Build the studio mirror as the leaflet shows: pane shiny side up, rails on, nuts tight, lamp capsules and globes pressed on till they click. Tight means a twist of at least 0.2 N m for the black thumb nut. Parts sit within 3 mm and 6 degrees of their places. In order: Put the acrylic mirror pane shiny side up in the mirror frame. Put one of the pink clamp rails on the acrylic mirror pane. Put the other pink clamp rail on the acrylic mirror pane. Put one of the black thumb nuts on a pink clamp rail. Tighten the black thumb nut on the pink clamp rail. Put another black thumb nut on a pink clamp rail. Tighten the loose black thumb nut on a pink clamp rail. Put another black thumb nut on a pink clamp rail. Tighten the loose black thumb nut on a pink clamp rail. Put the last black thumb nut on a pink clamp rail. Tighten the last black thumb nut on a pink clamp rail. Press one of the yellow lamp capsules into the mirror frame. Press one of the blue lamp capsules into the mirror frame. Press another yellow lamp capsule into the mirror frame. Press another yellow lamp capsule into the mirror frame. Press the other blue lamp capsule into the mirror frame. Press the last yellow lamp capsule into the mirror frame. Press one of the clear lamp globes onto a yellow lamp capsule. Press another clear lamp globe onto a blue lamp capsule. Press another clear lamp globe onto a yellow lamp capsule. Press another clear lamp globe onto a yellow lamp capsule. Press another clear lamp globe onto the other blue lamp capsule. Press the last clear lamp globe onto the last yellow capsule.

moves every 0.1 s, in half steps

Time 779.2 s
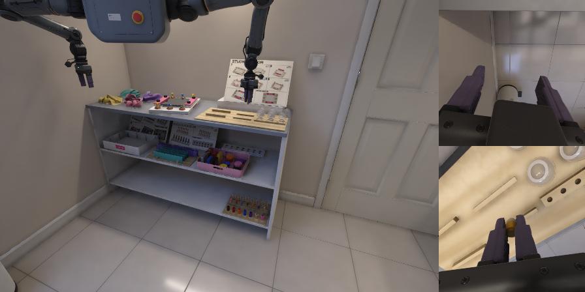C526 R538575563500600500568500426015e542448517 L285562597500600500586500448076e252461540

R399500546500508500500
R400500542500508500500
R399500539499508502500
R398500538499508502500
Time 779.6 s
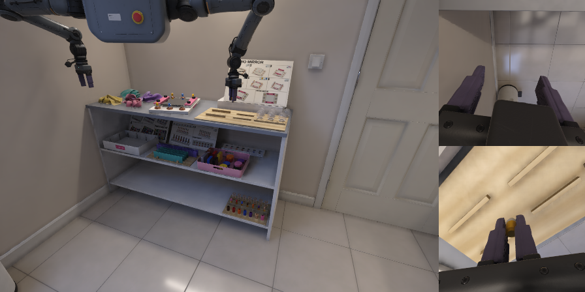C526 R516575573500600500563500422015e544454527 L284562597500600500586500448076e252461540

R396500537500508500500
R395502534500510500500
R395502531500510500500
R393500527500508500500
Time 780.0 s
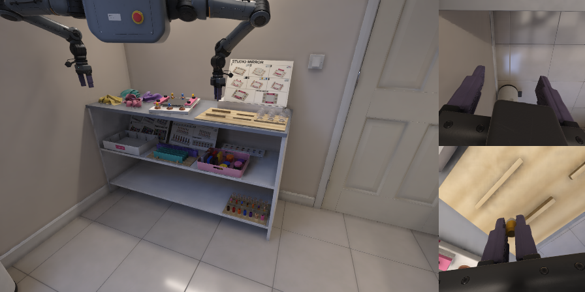C526 R493576580500600500557500418015e544465545 L284562597500600500586500448076e252461540

R392500525500508500500
R393500523500508500500e460554616
R392500522500508500500e447548624
R394498518500508500500e432546621
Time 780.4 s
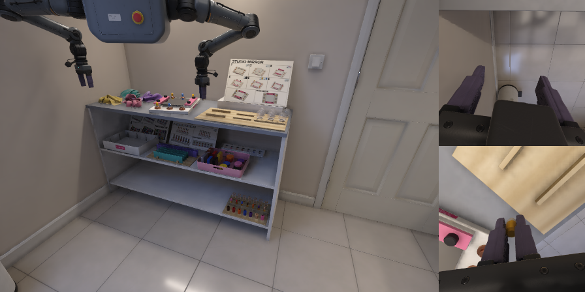C526 R472575585500600500553500415015e535477570 L284562597500600500586500448076e252461540

R398500514500508500500e421542613
R403502513500508500500e414524608
R417502510500508500500e417502598
R435502508500506500500e425488579
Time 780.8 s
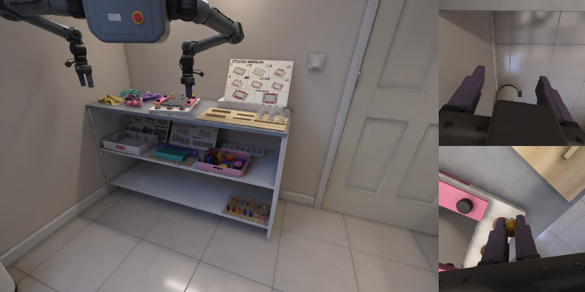C526 R447576588500600500547500412015e517482593 L284562598500600500586500448076e252461540

R445508505500504500500e435500557
R449516506499504502500e443516536
R463522504
R483520503500502500500
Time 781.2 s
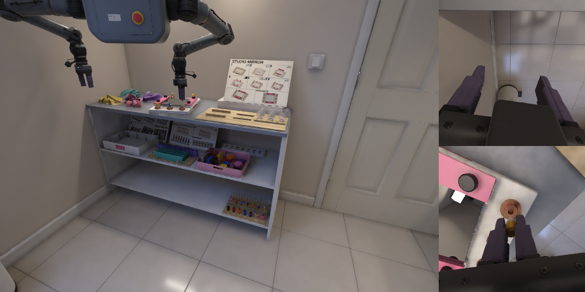C526 R437578589500600500545500411015e505484602 L284562597500600500586500448076e252462540

R494512501
hold
hold
hold
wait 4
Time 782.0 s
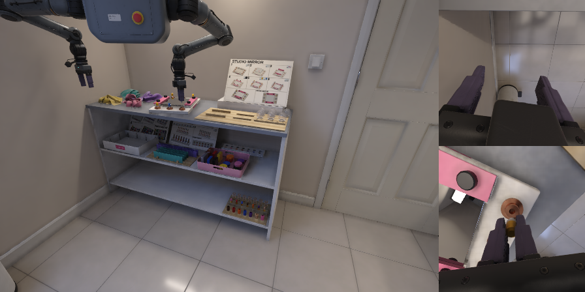C526 R436580589500600500544500410015e504485603 L284562597500600500586500448076e252461540

R500520500
R500536500
R501536498
R500528500500498500500
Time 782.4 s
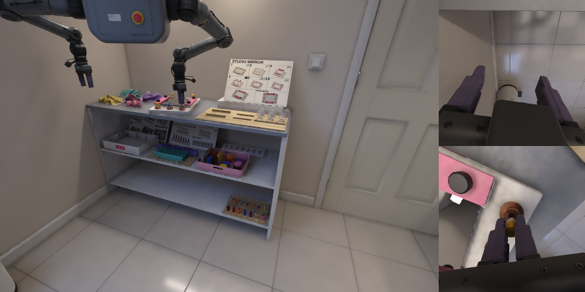C526 R436586589500600500544500410015e503489601 L284562597500600500586500448076e252461540

R499518502500484500500
R500510500500468500500
R500506500500462500500
R500504500500462500500
